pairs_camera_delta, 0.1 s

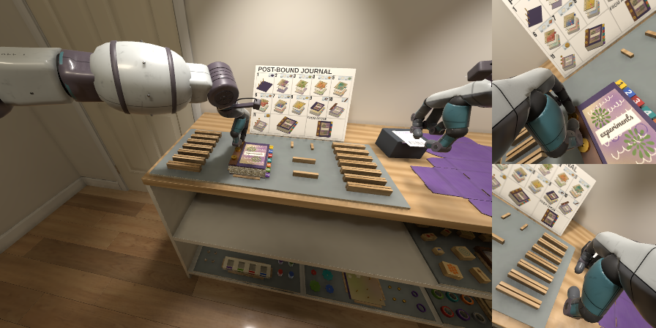R 449 -53 463, 0 79 61, 19 -60 78, 16, tips 24 33 133, 26 84 136, 9 54 93. L -23 -80 684, -3 82 57, -25 55 -80, 4, tips 24 -40 133, 27 -73 135, 9 -55 79. Base. Camera 412, 0 -79 -61

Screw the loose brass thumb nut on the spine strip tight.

R: position x=+1 y=+0 z=+1 grip=+1 thumb thumb_x=+0 thumb_y=+0 thumb_z=+0 index index_x=+0 index_y=+0 index_z=+0 middle middle_x=+0 middle_y=+0 middle_z=+0 | L: position x=+1 y=-1 z=+2 rotation rx=+0.0 ry=+15.8 rz=+10.8 grip=-4 thumb thumb_x=+1 thumb_y=-7 thumb_z=-3 index index_x=+1 index_y=+6 index_z=-3 middle middle_x=+0 middle_y=+0 middle_z=+1 | base forward=+0 left=+0 turn_left=+0.0
